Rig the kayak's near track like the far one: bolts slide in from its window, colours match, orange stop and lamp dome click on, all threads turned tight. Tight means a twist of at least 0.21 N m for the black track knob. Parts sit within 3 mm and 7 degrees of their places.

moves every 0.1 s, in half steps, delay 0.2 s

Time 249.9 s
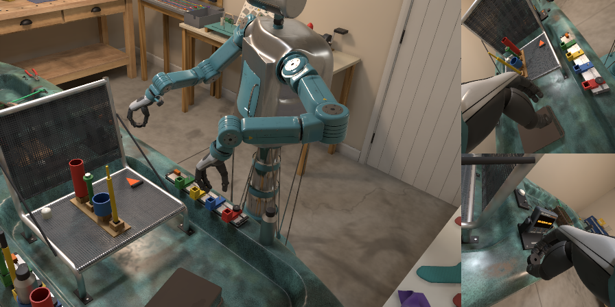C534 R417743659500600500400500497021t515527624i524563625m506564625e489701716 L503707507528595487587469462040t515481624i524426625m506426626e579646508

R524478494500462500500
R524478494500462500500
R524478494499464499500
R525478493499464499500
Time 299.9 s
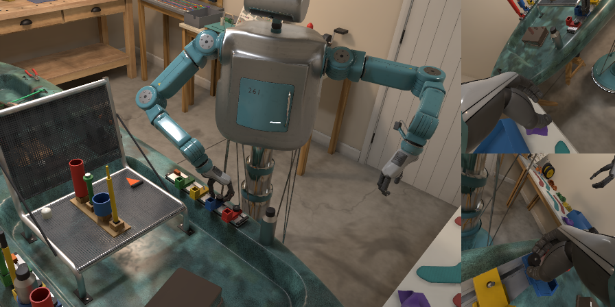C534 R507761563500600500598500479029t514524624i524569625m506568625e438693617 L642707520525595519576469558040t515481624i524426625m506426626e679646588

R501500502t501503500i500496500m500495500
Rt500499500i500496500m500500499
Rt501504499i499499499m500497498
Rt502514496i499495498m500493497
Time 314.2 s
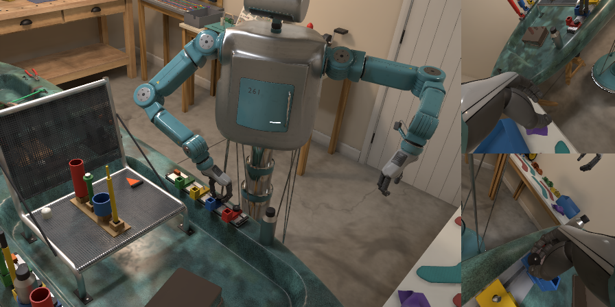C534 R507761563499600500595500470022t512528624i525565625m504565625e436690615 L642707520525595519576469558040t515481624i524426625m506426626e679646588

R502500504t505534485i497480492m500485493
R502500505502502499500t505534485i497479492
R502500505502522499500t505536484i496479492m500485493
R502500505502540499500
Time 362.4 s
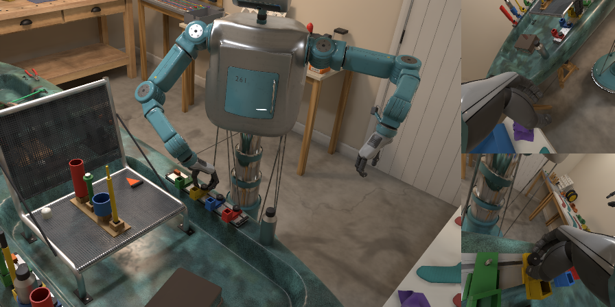C534 R492761577500600499597500523030t515524624i524569625m506569626e437694628 L631707544525595519576469557040t515481624i524426625m506426626e667646611

R500500500501390502500i500497500m500496499
R501500498501390502500i500495500m500494500
R501500498501406502500i500495500
R502500499501482502500i500495500m500495500
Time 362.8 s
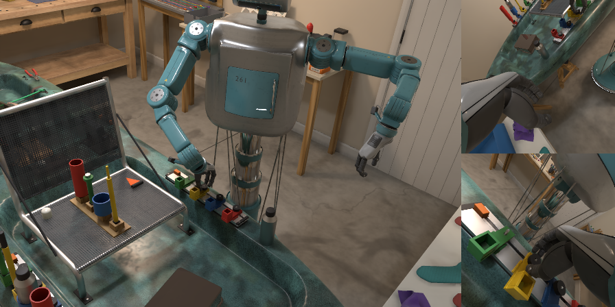C534 R492761578500600499550501586027t517526624i524568625m506568625e451690612 L631707544525595519576469557040t515481624i524426625m506426626e667646611

R501500502500562500500i500495500m500500499
R499502502500602500500t500503500i499499500m500498499
R498502501500610500500t501509498i499499499m500496498e429520559
R499500498500610500500t502513497i499497498m500493498
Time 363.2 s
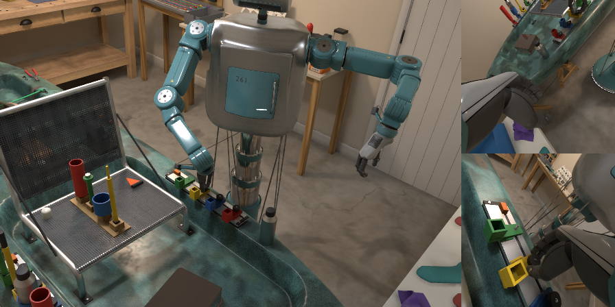C534 R492761577500600499536501593023t515524624i524562626m506563626e454690610 L631707544525595519576469557040t515481624i524426625m506426626e667646611

R499500498499610498500i499495498m499492497
R499500498499610498500t502512497m499491497
R498500499499610498500
R498500499499610498500
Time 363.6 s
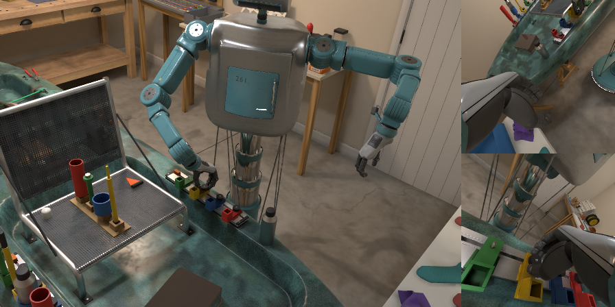C534 R492761577499600500596501529021t515528624i523562625m506564625e437695629 L631707544525595519576469557040t515481624i524426625m506426626e667646611

R498500501498608501500
R498500501498606501500e504536588
R498500501498608499500t501508498m500492497
R498500499498610501500t500503499i500498499m500497499e569566589
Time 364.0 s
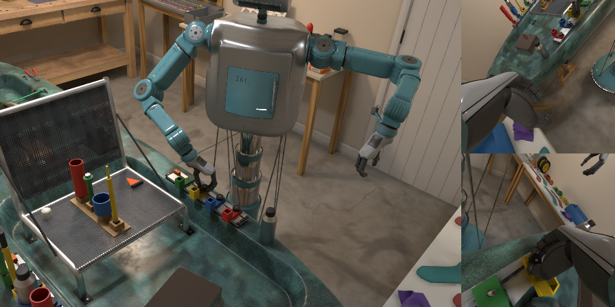C534 R492761577499600500587501451020t515528624i523563625m506565626e432700647 L631707544525595519576469557040t515481624i524426625m506426626e667646611

R498498499498602501500t500499500i500501500m500501500
R498500499498532501500t500499500i500502500
R500500500499446502500t500499500i500502500m500502500
R498502501501400502500t500498500i500502500m500502500
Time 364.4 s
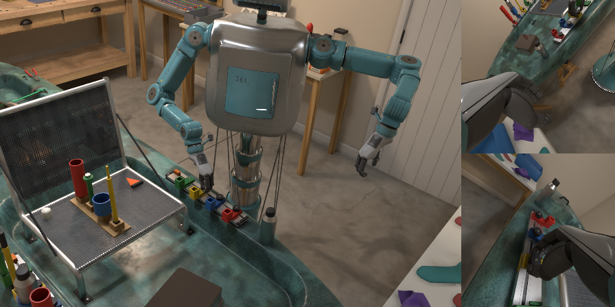C534 R492761577500600500537500407022t515527624i524564625m506565626e444710660 L631707544525595519576469557040t515481624i524426625m506426626e667646611

R496502499500390500500i500502500m500502500
R498500501500388500500e476454413
R500498500500388500500t500501500i500502500m500502499
R502498501502388499500t500501500
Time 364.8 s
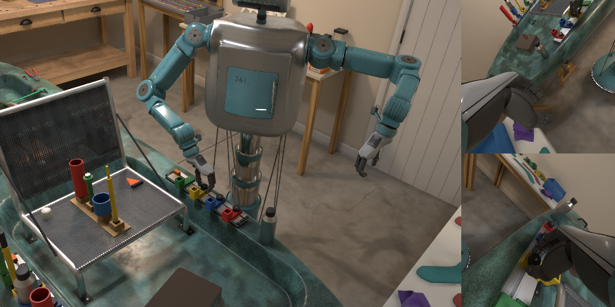C534 R492762577499600500581500441027t515525624i524566625m506568626e432700648 L630707544525595519576469557040t515481624i524426625m506426626e667646611

R502498499502388499500t500500501i500502500m500501500
R502500499500388500500t500499500
R502500499500388500500t500499500
R502500501501388502500
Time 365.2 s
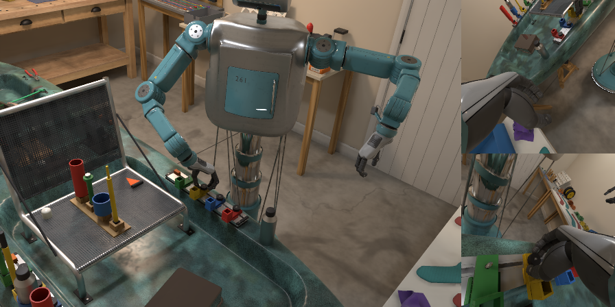C534 R492761577500600499598500519029t515525624i524568625m506569625e437695629 L630707544525595519576469557040t515481624i524426625m506426626e667646611

R500500500501388502500i500499500m500497499
R501500498501388502500i500496500m500494499
R501498496501398502500m500495500
R501498498501470502500i500496500m500496500
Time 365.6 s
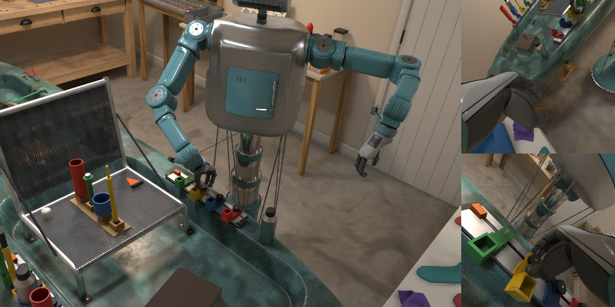C534 R492761578501600499544500590028t517525624i524568625m506568625e454690610 L631707544525595519576469557040t515481624i524426625m506426626e667646611

R500500500501554502500i500496500m500496500
R499502502500600500500i500496500m500495500e439516542
R498502501500610500500i500496500m500501500
R498500499500612500500i500496500
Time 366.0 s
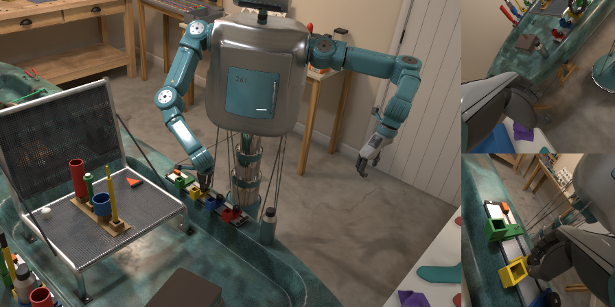C534 R492761577500600499533501594024t515524624i524564625m506563625e455690610 L631707544525595519576469557040t515481624i524426625m506426626e667646611

R498502499500612500500t502502500i500501500m500497499
R498502499499612498500t502507499i499499499m500493498
R499500496499612498500t501512497i499496498m500491497
R497500497499610498500t501512497i499494498m499491497
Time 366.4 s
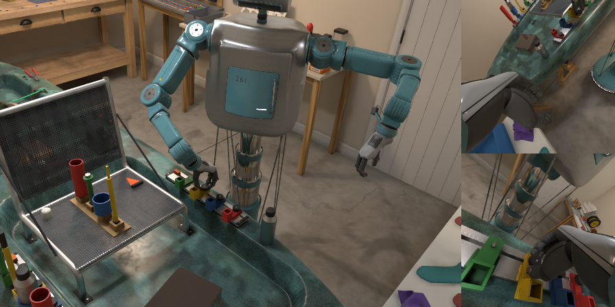C534 R492761578499600500595501531023t515525624i524562625m506565626e437695629 L631707544525595519576469557040t515481624i524426625m506426626e667646611

R497500497498606499500m499490497
R497500497498606501500
R498500499498606501500t500509498m500490496
R498500499498606501500
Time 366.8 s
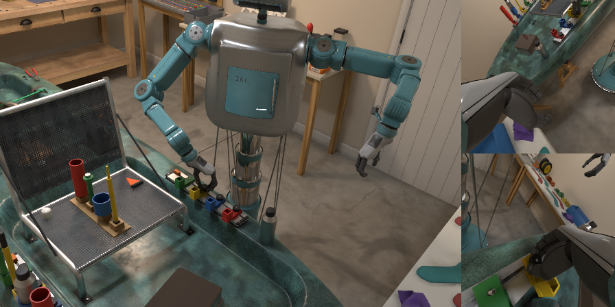C534 R493761577500600500589501454020t516529624i524562625m506565626e432699646 L631707544525595519576469557040t515481624i524426625m506426626e667646611

R495500497498608501500
R491498498498582501500
R492498500498538501500
hold
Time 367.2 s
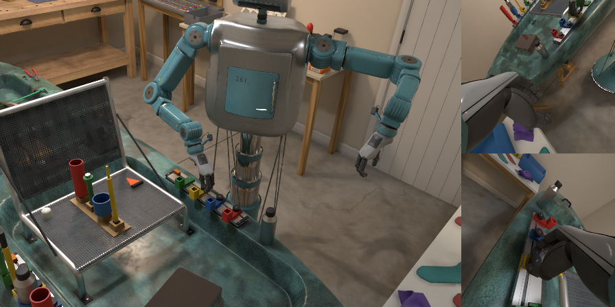C534 R493761577500600501540500408020t516528624i524561625m507564626e441708658 L631707544525595519576469557040t515481624i524426625m506426626e667646611

hold
R494498500499496502500t499509498i499495499m499491497
R496500499499486502500t499504499i499498499m500496498
R498500499501448502500t500499500i500500499m500500499
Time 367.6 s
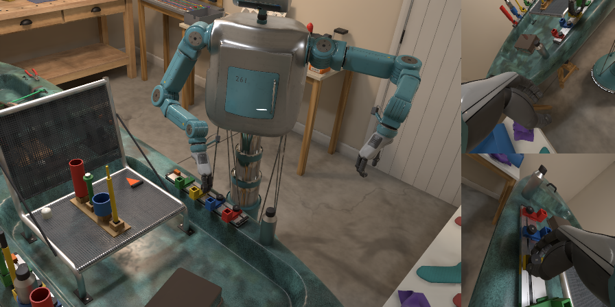C534 R493761577501600500524500403020t517528624i524562625m507564626e445711661 L631707544525595519576469557040t515481624i524426625m506426626e667646611

R498500501501410502500i500501500m500501500
R496500501500396500500t499499500i500502500m500502500e428434423
R496500499500394500500t499498500i500502500m500503500
R500500500500392500500t499497500i500502500m500503500
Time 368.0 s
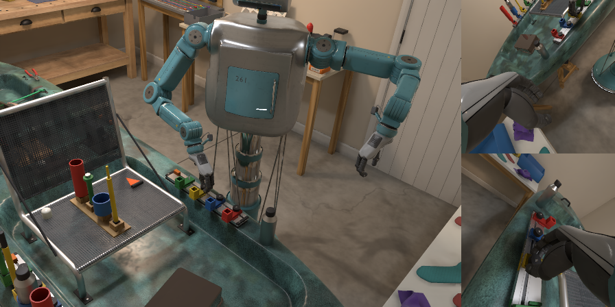C534 R492761577499600500564500423023t518526624i524563625m507565626e433701650 L630707544525595519576469557040t515481624i524426625m506426626e667645611

R500498500500390500500i500502500e512474416
R500498500502390499500t500499500
R502498499502390499500t500501500i500502500m500501500
R502498499502390499500t499501500i500503500m500502500
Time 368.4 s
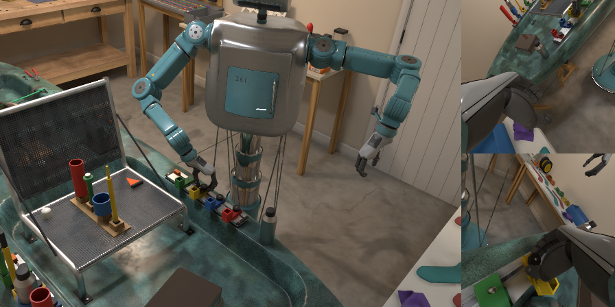C534 R492761577499600499598501481028t517524624i524566625m507568626e431695637 L631707544525595519576469557040t515481624i524426625m506426626e667646611

R502500499500390500500
R500500500500390500500
R499498498501390502500t498499500i500499500m499496499
R501498496501390502500i500496500m499494499
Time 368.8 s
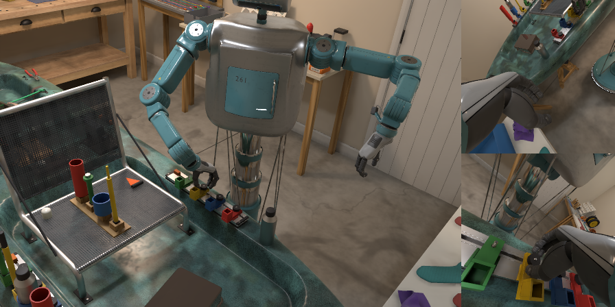C534 R492761578500600499576500566029t517525624i524569625m507570626e447691616 L631707544525595519576469557040t515481624i524426625m506426626e667646611

R501500496501400502500
R501500498501472502500i500496500m500495500
R500500500500556500500i500496500m500496500e468506517
R498502501500600500500i500496500m500496500
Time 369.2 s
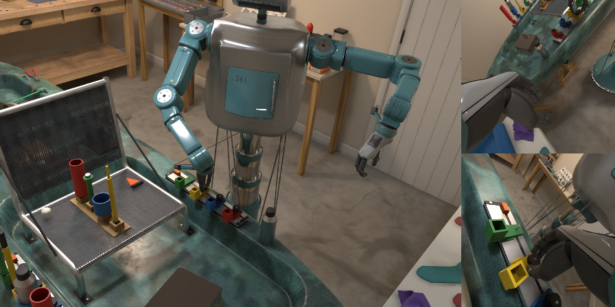C534 R492761577500600500517500598026t516525624i524566625m506565625e457688607 L631707544525595519576469557040t515481624i524426625m506426626e667646611

R498500499500610500500i499500500m501500500
R498500499500612500500t502505500i499499500m500498499
R498500499500612500500t504510498i499497499m500495498
R498502499499612498500t504512497i499495498m499493497e433514585
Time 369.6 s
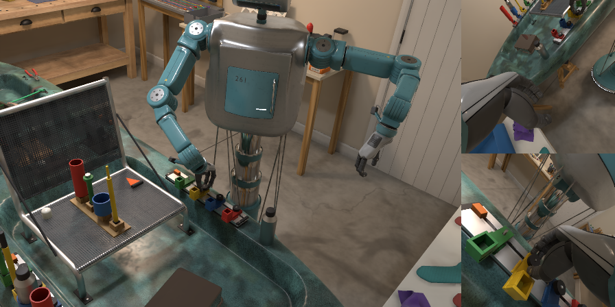C534 R493761577500600500568501574023t513525624i524563625m506563626e447691615 L630707544525595519576469557040t515481624i524426625m506426626e667646611

R498502499499612498500t502511497i499495498
R498500501499610498500t502511497i499493498m500491497
R500500500498608499500t501511498e472520587
R500500500498606499500m500492497e501538591
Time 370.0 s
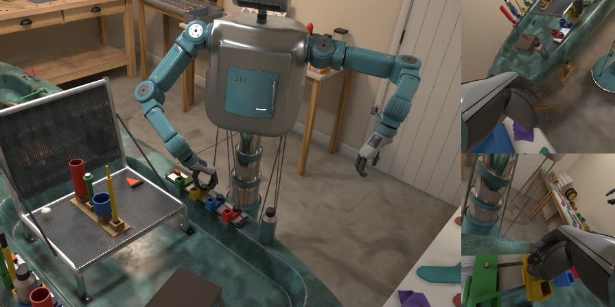C534 R492761577499600500600501501020t515527624i524563625m506563625e434694632 L631707544525595519576469557040t515481624i524426625m506426626e667645611

R501500502499606498500t501510498i499494499
R500500500499608498500t501505499i500498500m500497499e555562586
R500500500498608501500t501500500i500501500m500501500
R498500501498548501500t501499500i500502500
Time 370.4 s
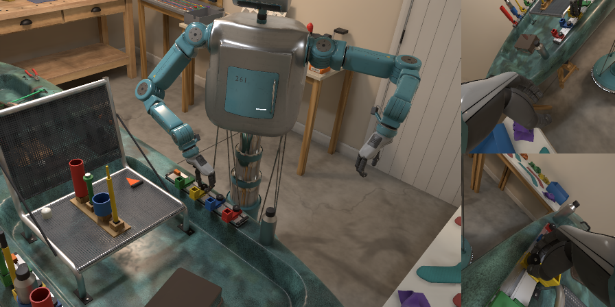C534 R492761577500600500572501430020t514527624i524562625m507562625e433701650 L631707544525595519576469557040t515481624i524426625m506426626e667645611

R501500502498460501500i500503500m500501500
R500502500500408500500t501498500i500503500m500501500
R498500501500396500500m500502500
R498498501500394500500m500502500e471450419
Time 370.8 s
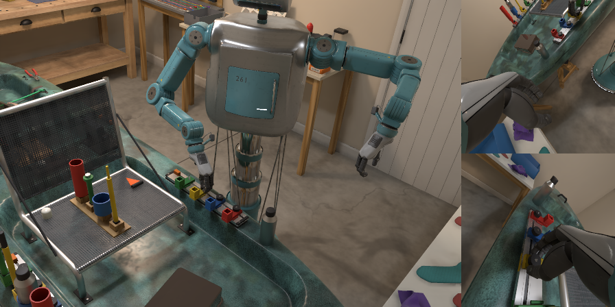C534 R493761577499600500549500413024t514525624i524564625m507564626e438707656 L631707544525595519576469557040t515481624i524426625m506426626e667646611

R500498500500394500500
R502498499501392498500t500502500
R502500499501390498500
R502498499500390500500t500505500i500495500m500494500
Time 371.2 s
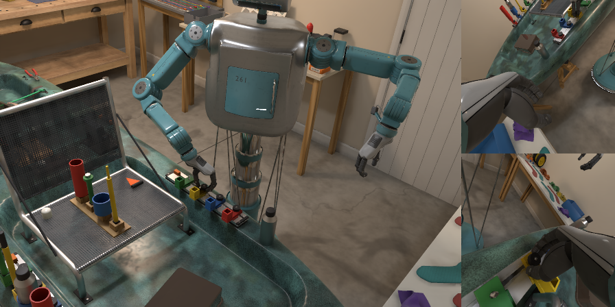C534 R492761577499600499598501482028t515524624i524567625m507566626e433695635 L631707544525595519576469557040t515481624i524426625m506426626e667645611

R502498501500390500500t500505500
Rt500501500i499500500m500499500
R500500500500524500500t500504499i499499499m500499498
R498500501501588502500t500510498i499496499m500497498
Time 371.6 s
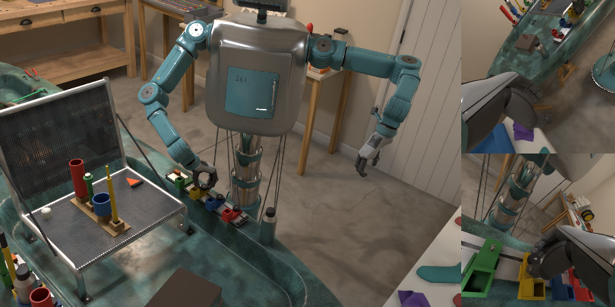C534 R492761577500600500583500556022t516526625i524564626m507563626e443692619 L631707544525595519576469557040t515481624i524426625m506426626e667645611

R498500501500610500500t500513496i499494498m499494497
R500500500500610500500t503512497
R500500500499608498500t505513497i499493498m499492497
R502498499498606499500e487530587
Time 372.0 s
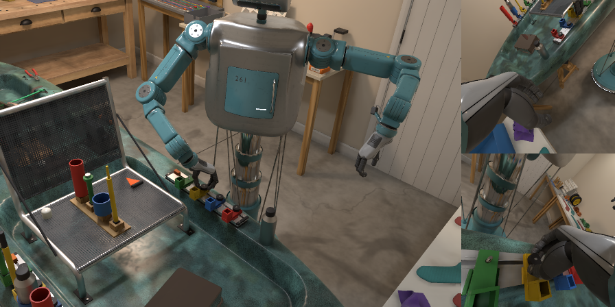C534 R492761577499600500600501499021t512528624i523564625m506564625e433695635 L630707544525595519576469557040t515481624i524426625m506426626e667645611

R502498501498606499500t507512497m500494498
R502498501498608499500t507513497e546558589
R502498499498610499500
R502498499498596499500
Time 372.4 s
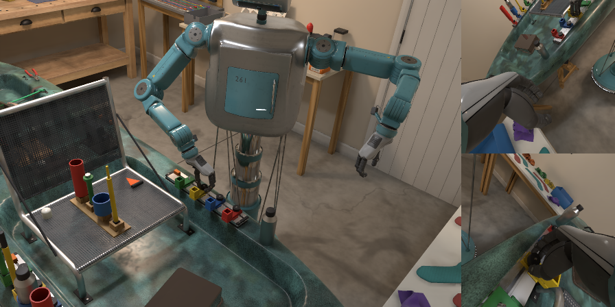C534 R492761577499600500571501429019t511528624i524563625m506562625e435704653 L630707544525595519576469557040t515481624i524426625m506426626e667646611

R500498500498556501500t509513497i499495499
hold
hold
hold
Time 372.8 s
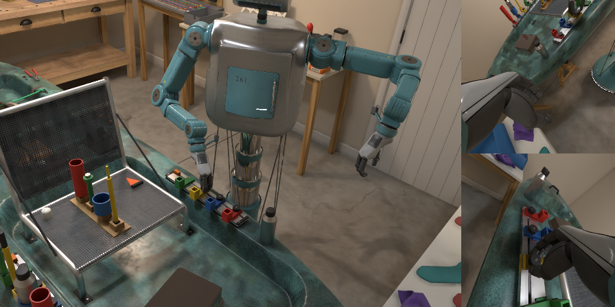C534 R492761577500600500525500403020t511528624i524563625m506564625e446711662 L631707544525595519576469557040t515481624i524426625m506426626e667646611

R500498500500498500500t505508498i499497499m500495498
R500498500500488500500t501501500i500499500m500499500
R500500500500456500500t500499500i500501500m500501500
R501500502500422500500t500499500i500502500m500502500
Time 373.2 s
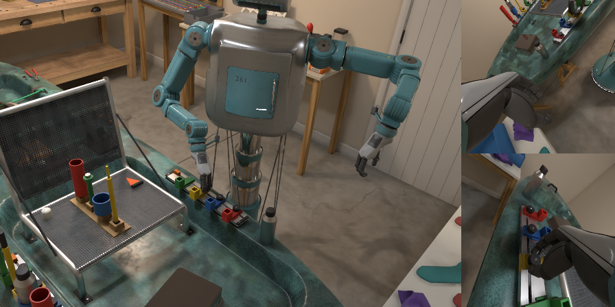C534 R492761577500600500527500404020t512528624i524563625m506564625e445711661 L631707544525595519576469557040t515481624i524426625m506426626e667646611

R501500502500406500500t500498500i500502500m500502500
R498500501500404500500t499498500i500503500m500502500
R498500501502404499500t499497500i500503500m500503500e476456424
R500500500502410499500t501499500i500503500
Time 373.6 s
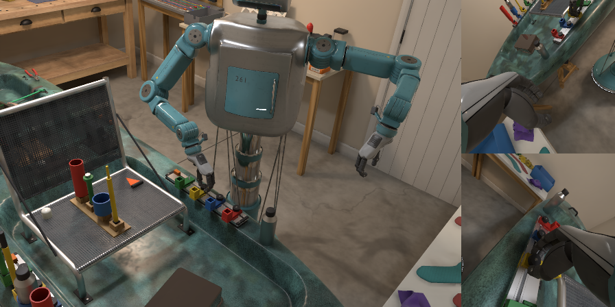C534 R492761578499600499574500433025t512525624i524565625m506566626e431699647 L630707544525595519576469557040t515481624i524426625m506426626e667646611

R504498499501442498500t502500500
R502498499499478498500t503500500
Ri499501500
Rt502503500i499497500m500497500
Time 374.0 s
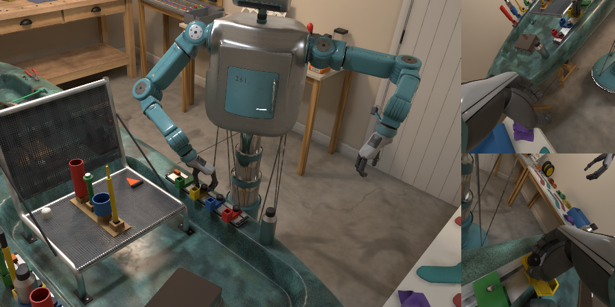C534 R492761577500600500597500477030t512524624i524568625m506569626e431696638 L631707544525595519576469557040t515481624i524426625m506426626e667645611

Rt501505500i500495500m500494500
Ri500495500
Rt500499500i500495500m500494500
R500500500i500495500m500499500
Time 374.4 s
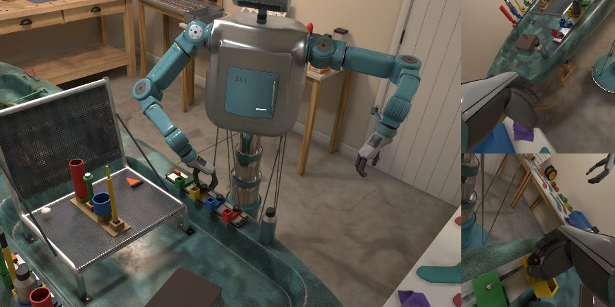C534 R492761577500600499598500479024t515526624i524565625m506565626e431696638 L631707544525595519576469557040t515481624i524426625m506426626e667645611

Rt501507498i500498499m500497498
Rt502518496i499495498m500493497
Rt502521494i498493497m500491496
R500500500500504500500t502519495
R500500500500524500500t502520494i498491497m499490496
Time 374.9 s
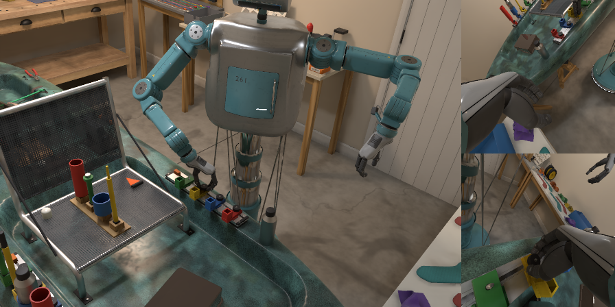C534 R492761577500600499598500479021t515527624i524563625m507563625e431696638 L631707544525595519576469557040t515481624i524426625m506426626e667645611

R500500500500548500500t503522493i499489497m499489495
R500500500500560500500t504525492m499487495
R499500498500562500500t506526491i498489496m499486494
R499500498500562500500
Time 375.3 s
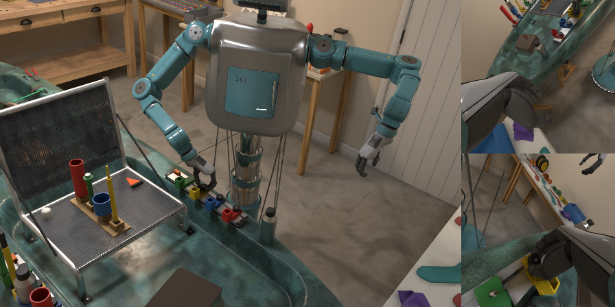C534 R492761578500600500592500462020t512528624i524562625m507564625e430696642 L631707544525595519576469557040t515481624i524426625m506426626e667645611

R499500498500562500500t509525491
R497500497500562500500
R497500497500558500500t513525492m499485493
R495500497498538501500t515525492
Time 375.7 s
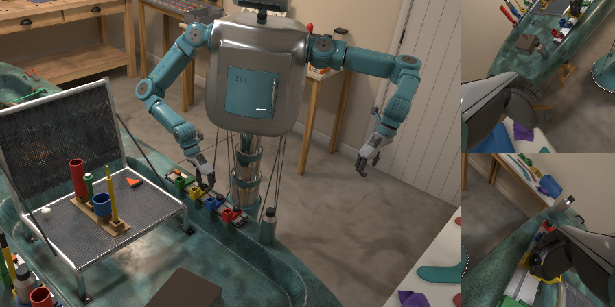C534 R493761578500600500567500426018t508529623i524560624m507564626e433702651 L631707544525595519576469557040t515481624i524426625m506426626e667645611

R495500497498516501500
Rt517525491m498484493
hold
Rt514519495i498493498m499488495
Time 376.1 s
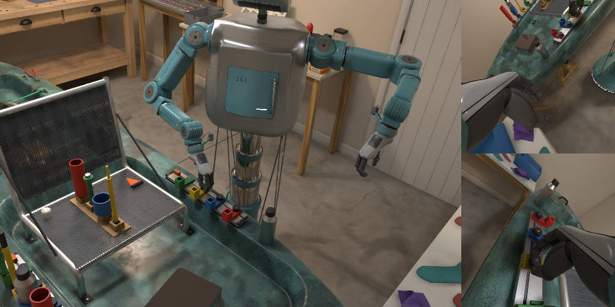C534 R493761578501600499544499410017t507530623i524560624m507564626e438706657 L631707544525595519576469557040t515481624i524426625m506426626e667645611

R495500497501498502500t504507499i499497499m500496498
R497500497501490502500t499500500i500500499m501500500
R498500499501464502500t499499500i500501500m500501500
R498500499500436500500t500499500i500502500m500502500
